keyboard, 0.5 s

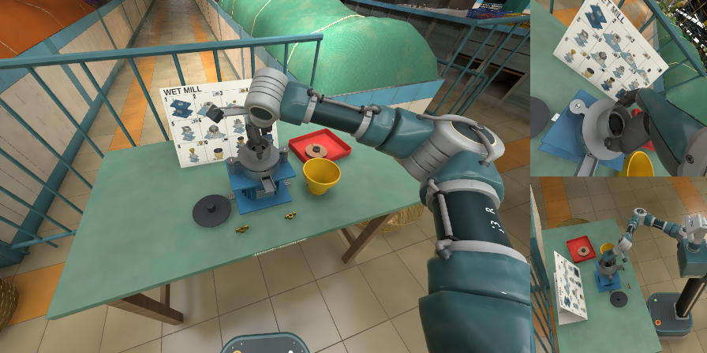R -26 359 448, 6 100 1, -25 1 97, 63, tips 16 9 125, 25 85 125, 6 88 126, -10 43 56, -22 42 51. Base. Head -3 47. Camera 567, 0 74 67, 100 0 0

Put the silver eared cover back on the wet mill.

> d1 f3 s1 x15 thumb 0 0 -1 index -1 0 0 middle 1 0 -1
